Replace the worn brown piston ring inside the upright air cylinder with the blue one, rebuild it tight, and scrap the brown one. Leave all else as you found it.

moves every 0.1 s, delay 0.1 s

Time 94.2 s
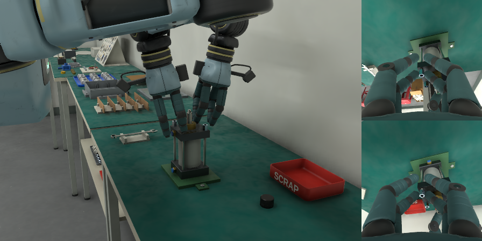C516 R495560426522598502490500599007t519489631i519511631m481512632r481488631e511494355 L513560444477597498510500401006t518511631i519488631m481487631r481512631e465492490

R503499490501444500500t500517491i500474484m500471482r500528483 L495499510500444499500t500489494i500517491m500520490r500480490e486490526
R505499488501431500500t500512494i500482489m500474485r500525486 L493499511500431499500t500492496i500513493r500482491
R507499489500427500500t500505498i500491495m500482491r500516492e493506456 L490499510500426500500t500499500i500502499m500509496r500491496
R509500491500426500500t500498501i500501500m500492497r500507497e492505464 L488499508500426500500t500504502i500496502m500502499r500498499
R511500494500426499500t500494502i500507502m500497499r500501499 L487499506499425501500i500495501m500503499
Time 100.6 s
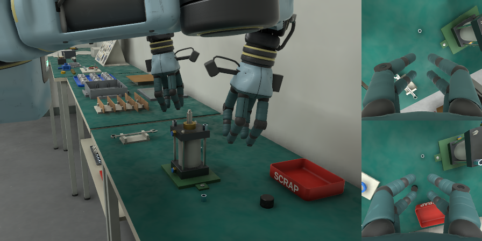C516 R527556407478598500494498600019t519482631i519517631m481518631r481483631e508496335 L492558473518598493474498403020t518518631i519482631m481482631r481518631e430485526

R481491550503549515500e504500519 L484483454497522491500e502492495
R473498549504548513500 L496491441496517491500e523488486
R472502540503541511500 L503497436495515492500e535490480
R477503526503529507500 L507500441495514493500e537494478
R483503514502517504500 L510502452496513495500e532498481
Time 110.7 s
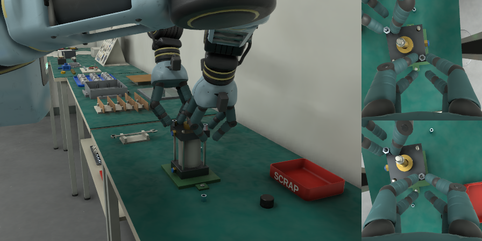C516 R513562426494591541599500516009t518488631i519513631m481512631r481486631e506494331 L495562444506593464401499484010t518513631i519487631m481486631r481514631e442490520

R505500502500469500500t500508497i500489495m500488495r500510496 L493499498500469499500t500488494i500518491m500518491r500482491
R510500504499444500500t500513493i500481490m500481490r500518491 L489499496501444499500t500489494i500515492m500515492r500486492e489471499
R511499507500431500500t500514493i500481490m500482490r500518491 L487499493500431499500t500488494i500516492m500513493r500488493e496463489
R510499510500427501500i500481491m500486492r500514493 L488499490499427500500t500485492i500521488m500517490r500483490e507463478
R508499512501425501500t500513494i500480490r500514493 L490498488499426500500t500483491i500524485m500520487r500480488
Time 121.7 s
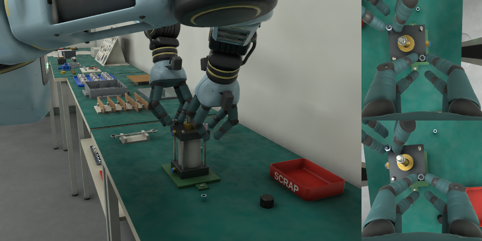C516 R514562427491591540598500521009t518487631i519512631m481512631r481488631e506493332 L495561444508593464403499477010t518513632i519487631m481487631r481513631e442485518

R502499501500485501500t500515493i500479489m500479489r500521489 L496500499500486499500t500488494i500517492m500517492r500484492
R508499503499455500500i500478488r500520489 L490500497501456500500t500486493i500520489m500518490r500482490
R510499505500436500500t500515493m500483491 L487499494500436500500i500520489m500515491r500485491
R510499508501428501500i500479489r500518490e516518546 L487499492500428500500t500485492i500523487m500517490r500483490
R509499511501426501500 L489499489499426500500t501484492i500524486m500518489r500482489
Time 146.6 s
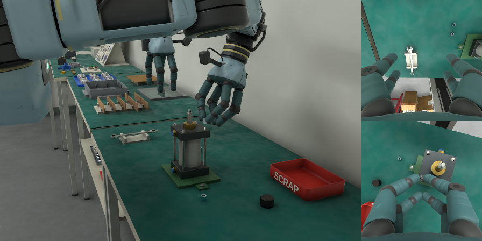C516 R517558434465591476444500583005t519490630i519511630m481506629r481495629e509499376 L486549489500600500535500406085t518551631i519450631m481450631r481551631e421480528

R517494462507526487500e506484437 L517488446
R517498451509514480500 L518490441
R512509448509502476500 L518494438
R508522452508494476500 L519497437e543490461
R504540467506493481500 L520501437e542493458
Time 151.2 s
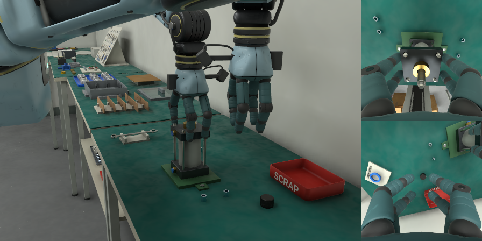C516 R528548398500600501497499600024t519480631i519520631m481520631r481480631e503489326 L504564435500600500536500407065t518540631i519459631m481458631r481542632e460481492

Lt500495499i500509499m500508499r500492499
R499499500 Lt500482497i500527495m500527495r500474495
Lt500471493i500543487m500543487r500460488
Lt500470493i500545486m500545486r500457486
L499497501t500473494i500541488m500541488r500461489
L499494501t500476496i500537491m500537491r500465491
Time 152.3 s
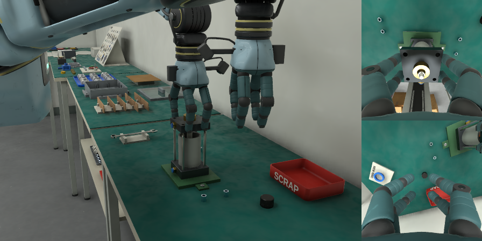C516 R529546397500600500498500600024t519480631i519520631m481520631r481480631e502489326 L504558435500600500536500407062t518538630i519460631m481460631r481538631e459479492

R498499502 L495463505
R496499506 L487468514
R492499513 L478475526e477486525
R486499525 L467487539e469489537
R480499535 L459495550e460493546
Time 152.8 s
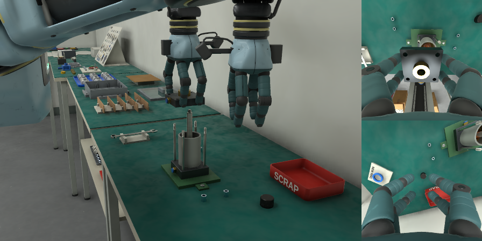C516 R527546399500600500498500600024t519480631i519520631m481520631r481480631e503488327 L500546441501600500536500407062t518538630i519460631m481460631r481538631e454473497

R476499544 L454500556e454499550
R473499549 L454504557e450505549
R472498552501501500500 L458513551500500501500e454511542
R471498552 L465524541e464515533
R473499549 L476541527e483519521
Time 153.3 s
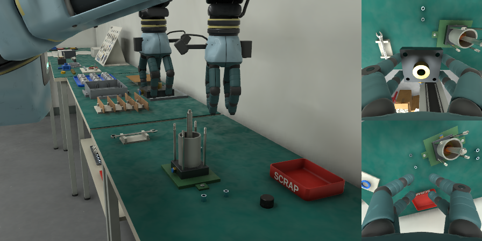C516 R518546419500600499499501600024t519480631i519520631m481520631r481480631e507485341 L483548463501600500536499407062t518538630i519460631m481460631r481538631e435473517

R475499544 L486556515e502521511
R481499535 L493566506e517523502
R486499525 L497568501e523531501
R491500514 L498563499e522536501
L498554499
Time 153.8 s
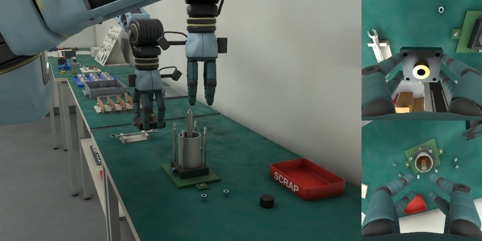C516 R509546435500600500499500600024t519480631i519520631m481520631r481480631e508483358 L478572468500600500536500407062t518538630i519460631m481460631r481538631e435482522

L498541499
R499499499500500499500 L498529498e508523501
L499518499e503518503
L499511499t500486499i500523497m500522497r500479497e500515504
Lt500495500i500508500m500508500r500493500
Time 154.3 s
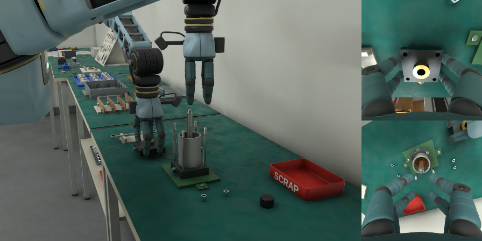C516 R509545436500600500499500600024t519480631i519520631m481520631r481480631e508483359 L478587468500600500536500407062t518538630i519460631m481460631r481538631e440493523

Lt500501500i500499500m500499500r500501500
Lt500503500i500497500m500497500r500503500
Lt500505500i500495500m500495500r500505500
Lt500512500i500488500m500488500r500512500
Lt500510500i500491500m500491500
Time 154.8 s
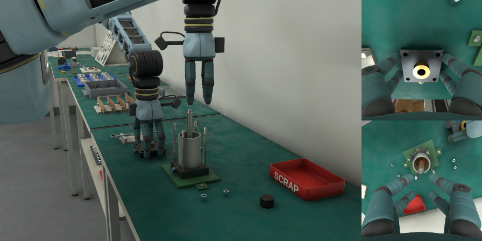C516 R509546436500600500499500600024t519480631i519520631m481520631r481480631e508483359 L478588468500600500536500407071t518543631i519456631m481456631r481543631e440495523

Lt500506500r500507500
Li500499500m500499500
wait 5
R499500498 L500500498
hold
hold
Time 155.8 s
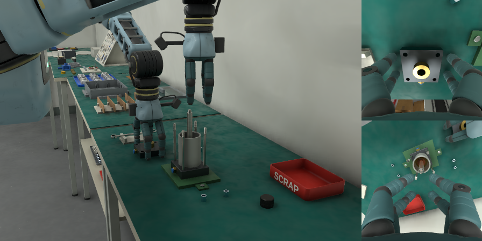C516 R509546436500600500499500600024t519480631i519520631m481520631r481480631e508483359 L478588468500600500536500407086t518551631i519449631m481449631r481551631e440495523

hold
hold
R499503499 L499492499
R499508499 L500483499500501499500
R499515499 L502471500499504497500
R499520499 L507464502498508493500t500493500i500506500m500505500r500495500
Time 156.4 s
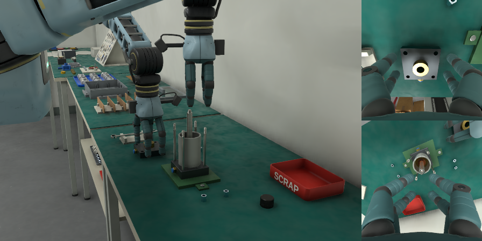C516 R509547435500600500499500600024t519480631i519520631m481520631r481480631e508483359 L478585468501600500535500406086t518551631i519449631m481449631r481551631e439495523

R499522499 L516466505496518484500t500487500i500512500m500511500r500489500
R499521500 L524473508494527476500t500487500i500512500m500511500r500489500
R499516500 L532481511492536468500t500495500i500505500m500510500r500490500
R499511500t500506500i500494500m500496500r500505500 L537486513491541464500t500497500i500505500m500504500r500496500
R499506499 L539489513491543462500i500501500m500501500r500499500
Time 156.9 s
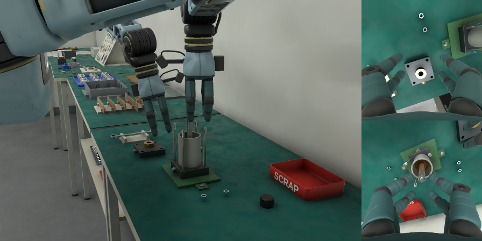C516 R509556435500600500499500600024t519480631i519520631m481520631r481480631e510487360 L488573470527595487501486401063t518539631i519460631m481460631r481540631e427492529

Rt500506500i500494500m500496500r500505500 L540491513491544461500t500493499i500509499m500507499r500493499e461526513
Rt500506500i500494500m500496500r500505500 L538492513491541463500t500499500i500501500m500501500r500499500e473529508
Rt500505500i500495500m500496500r500505500e500501501 L537493514492537465500t500494500i500510499m500510499r500490499e482537505
Rt500502500i500499500m500496500r500505500e499498501 L532493514493530469500t500502500i500498500m500499500r500501500e491539502
Rt500500499m500496500 L526495511494523475500t500502500i500498500e498537499
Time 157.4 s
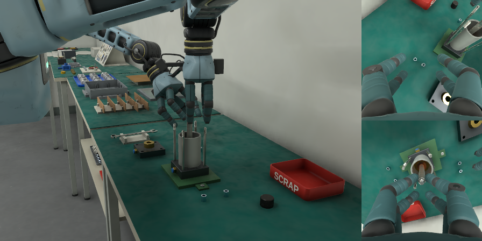C516 R509557435500600500499500600009t519488632i519513632m481514631r481488631e510488360 L504569475551570450438490422051t518534631i519467631m481466631r481534631e412503535

Rt500508497i500489496m500493497r500508497 L517496507495515483500e502526498
Rt500516493i500476489m500481491r500519490 L509497503
Rt500521489i500469482m500475485r500525484
Rt500518492i500473485m500482490r500518489 L500499499500501498500
Rt500513494i500479489m500489494r500511493
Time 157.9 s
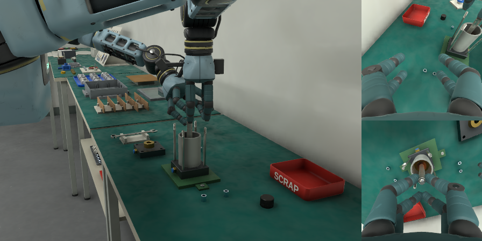C516 R509557435500600500499500600006t519490631i519512631m481506628r481496628e509487360 L510568477553558438424499435057t518536631i519463631m481463631r481537631e411513535

Rt500507497i500487494m500496498r500504498
Rt500506498i500490496m500499499r500501499
Rt500506498m500499500
R500497499
R499494499m500498499
R499489499
R499483499
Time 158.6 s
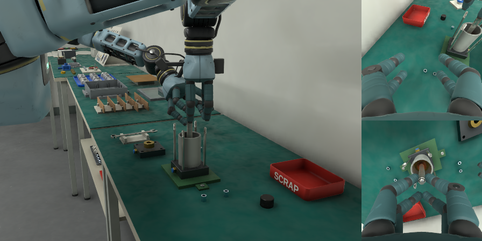C516 R509556435500600500499500600007t519489631i519512632m481508629r481494629e509487360 L510568477553557438424500435057t518536631i519463631m481463631r481537631e411513535

R499476499i500489495m500497499r500503499
R500468499t500507497
R500463499t500509497i500487494m500495498r500505498
R500459499t500510496i500485493m500494497r500507497e494484499
R500458500500500501500t500511495i500483492m500492496r500509496e494483500
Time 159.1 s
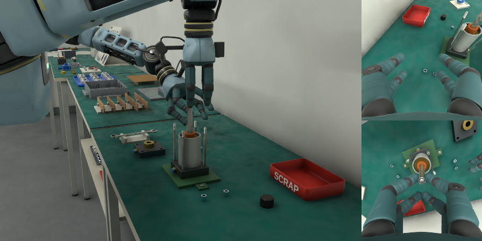C516 R509546435501600500499500600007t519489631i519512631m481507629r481494629e508484359 L510568477553557438424500435057t518536631i519463631m481463631r481537631e411513535

R502459502t500511495i500482492m500491496e494485503
R507465507t500512495i500481491m500490495r500510495e495489509
R514472513e495492516
R522482521
R529490528t500511495
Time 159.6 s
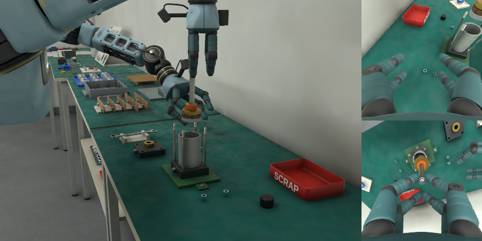C516 R511531438500600500499500600006t519489631i519512631m481507628r481495628e506478361 L510568477553557438424500435057t518536631i519463631m481463631r481537631e411513535

R535497534
R537503535
R535509533
R530517528
R523527521
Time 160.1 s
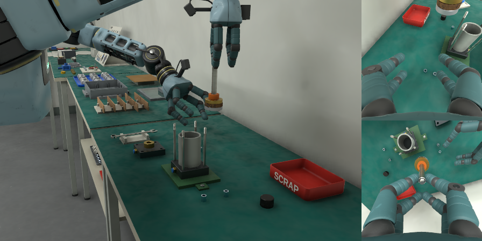C516 R525530451499600499499501600006t519489631i519512631m481507628r481495628e504481378 L510568477553557438424500435057t518536631i519463631m481463631r481537631e411513535

R515537514e497521520
R508546507e501521508
R504551502e504522502
R500552499e505522499
R499548498
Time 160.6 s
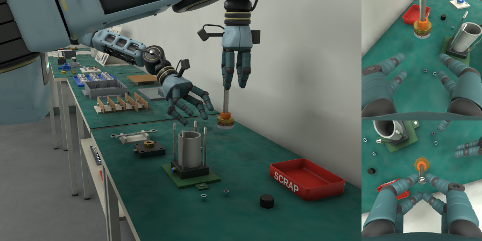C516 R532545458499600500499500600006t519489631i519512631m481507628r481495628e503490386 L510568477553557438424500435057t518536631i519463631m481463631r481537631e411513535

R499540498
R499532498
R499522498
R499515498
R499508498
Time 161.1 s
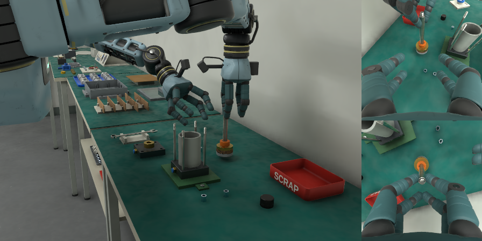C516 R532562458500600500499500600006t519489631i519512631m481507628r481495628e505498386 L510568477553557438424500435057t518536631i519463631m481463631r481537631e411513535

R499505499t500508497i500486494m500493497r500507497
Rt500502499i500496498m500498499r500502499
Rt500499500i500501500m500501500r500499500
Rt500497500i500504500m500503500r500497500
Rt500495500i500505500m500505500r500494500
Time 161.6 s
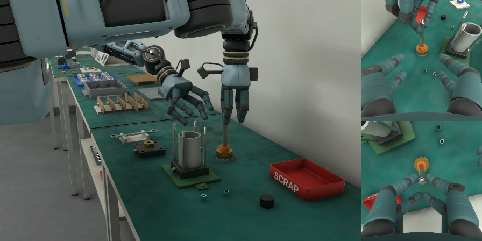C516 R532565458500600500499500600009t519488631i519513632m481508629r481494629e505499386 L510568477553557438424500435057t518536631i519463631m481463631r481537631e411513535

Rt500489499i500510499m500510501r500487501
Rt500491500i500507500m500511502r500487502
Rt500495500r500490502
Ri500501500m500505501
Rm500503501r500497501
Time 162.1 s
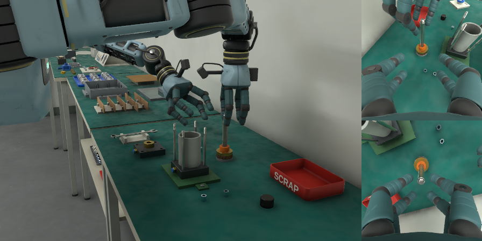C516 R532565458500600500499500600028t519478631i519522631m481519630r481481630e505499386 L510568477553557438424500435057t518536631i519463631m481463631r481537631e411513535

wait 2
R500496498
R499491498 L500500498
R499484498501500500500 L504502493
R499478497502502501500t500495500i500506500m500506500r500494500 L509506487
R501479492504508505500t500485500i500515500m500516500r500484500 L517512478
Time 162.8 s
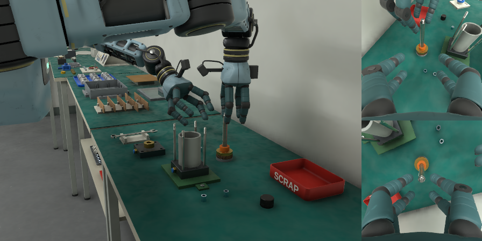C516 R532563458500600500499500600028t519478631i519522631m481521631r481479631e505498386 L511568477553557438424500435057t518536631i519463631m481463631r481537631e412513534

R502484485508516511500e509495477 L523517471
R504493476513526518500 L523517471
R505501469518534524500 L518513476
R504506464521540527500 L511507484
R504508462522542529500
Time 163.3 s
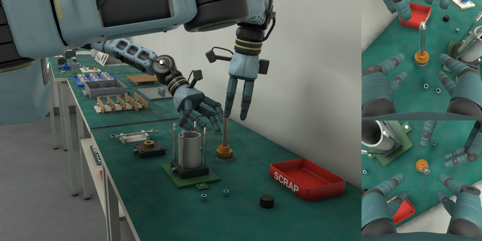C516 R533557452485598515525489596056t519463631i519536631m481536631r481464631e510497373 L519574467553557438424500435057t518537631i519463631m481463631r481537631e424516531

R503509461522543530500e502529420
R503510461522543531500e494528423
R503511462522542530500
R503510464520540528500
R502508471516532523500
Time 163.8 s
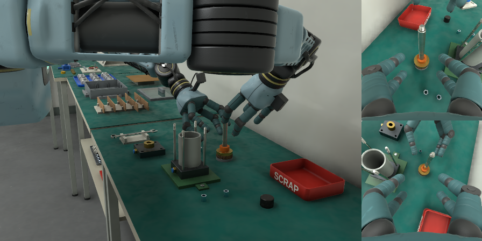C516 R534561438471576559580486558057t519463631i519536631m481537631r481463631e510508341 L520575465553557438424500435057t518537631i519463631m481463631r481537631e426516530

R501506479512524517500
R500503488507514510500
hold
hold
R499500500
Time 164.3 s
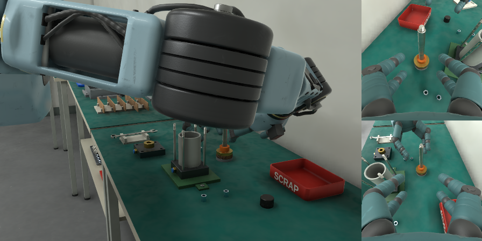C516 R535563430478558578596500527057t519463631i519536631m481537631r481463631e504514325 L520575465553557438424500435057t518537631i519463631m481463631r481537631e426516530

hold
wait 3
R498499501
hold
hold
hold
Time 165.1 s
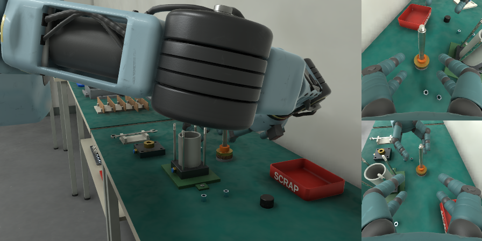C516 R535563430478558579596500527057t519463631i519536631m481537631r481463631e504515325 L520575465553557438424500435057t518537631i519463631m481463631r481537631e426516530

hold
L501502497
L505505493
L510510487
L514513482
L515515480
L514514481
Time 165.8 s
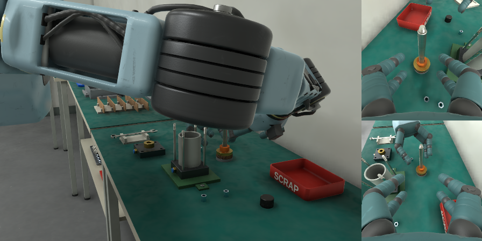C516 R535563430478558578596500527057t519463631i519536631m481537631r481463631e504515325 L523578462553557438424500435057t518537631i519463631m481463631r481537631e430518528

L511511486
L507507491
L503504495
hold
hold
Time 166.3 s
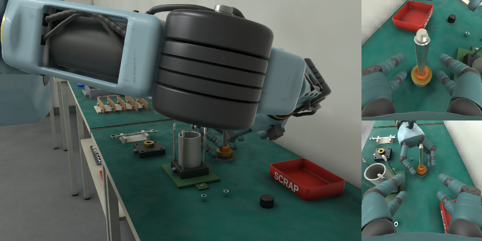C516 R535563430478558579596500527057t519463631i519536631m481537631r481463631e504514325 L528582456553557438424500435057t518537631i519463631m481463631r481537631e436521524

Lt500494500i500506500m500506500r500494500
Lt500497500i500504500m500504500r500496500
Lt500488498i500519497m500519497r500481497
Lt500495500i500505500m500505500r500495500
Lt500496500i500504500m500505500r500495500
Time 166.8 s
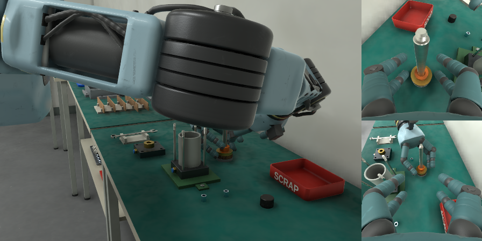C516 R535563430478558579596500527057t519463631i519536631m481537631r481463631e504514325 L528583456553557438424500435046t518531630i519469631m481470631r481531631e436521524

Lt500497500i500505499m500507499r500493499
Lt500487497i500521494m500523493r500477493
Lt500479493i500533486m500535485r500466485
L499499500t500485495i500524490m500531488r500470488
Lt500510504i500484506m500500501r500500501
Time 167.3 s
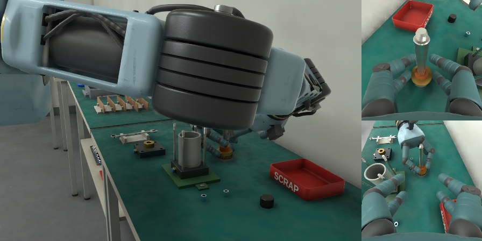C516 R535563430478558579596500527057t519463631i519536631m481537631r481463631e504515325 L528583456553557438424500435009t518516628i519491626m481474631r481525630e436521524

Li500476509m500500501
hold
Lm500502500
Lm500503500
hold
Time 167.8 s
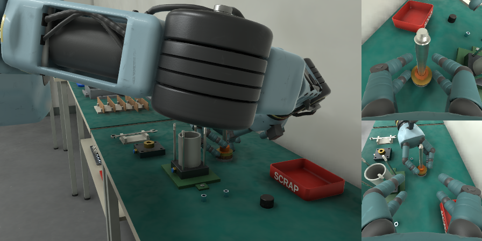C516 R535563430478558579596500527057t519463631i519536631m481537631r481463631e504514325 L528582456553557438424500435033t518525631i519476631m481472632r481527632e436521524

Lm500504499r500497499
L499497499
L499494499m500504499r500496499
L499488500m500504499
L499481500
L499474500m500505499r500495499e501481503
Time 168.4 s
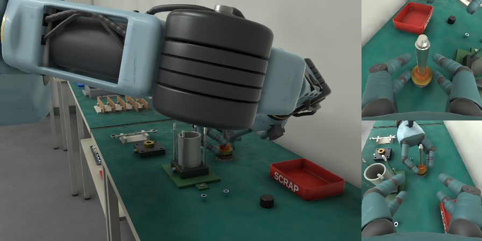C516 R535563430478558579596500527057t519463631i519536631m481537631r481463631e504515325 L528580456553557438424500435034t518525631i519475631m481473631r481527631e436520525

R498502502 L499468499e500476504
R497505506 L499463500e499475504
R495512514 L499460499m500505499r500494499e497478504
R492520524501499500500 L499457500m500506499e496477504
R489526531 L497459501e495481504
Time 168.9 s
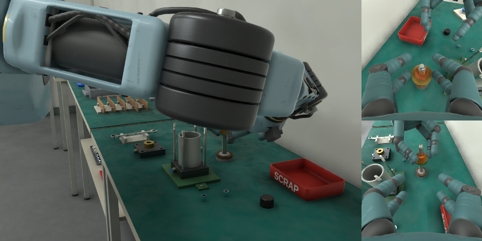C516 R534565433478558579596500527057t519463631i519536631m481537631r481463631e505515326 L528566456554557438424500435035t518525631i519475631m481473631r481527631e436511526

R488529535 L495462503r500494499
R489526532 L491467508r500493499
R491521525 L486474514m500506498
R493513516 L480482520m500507498
R496506509 L476489526r500493498
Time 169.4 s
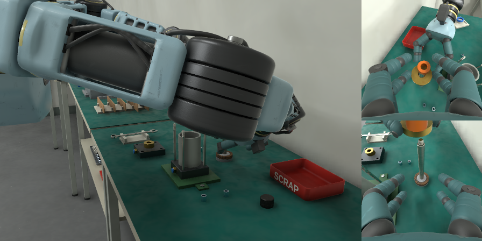C516 R530576445477557579596500528057t519463631i519536631m481537631r481463631e508521337 L525553459554557438424500434035t518525631i519475631m481473631r481527632e431504529

L472494530
L471497532r500492498
L472498531
L475499528m500507499
L479499522r500492498
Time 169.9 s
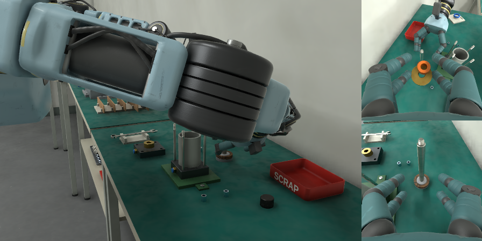C516 R530577447477557579596500528057t519463631i519536631m481537631r481463631e508522339 L514550472554557438424500434035t518525631i519475631m481473631r481527631e416505534

L484499516m500508499
L490499510m500508498r500491498
hold
Lm500509498
hold
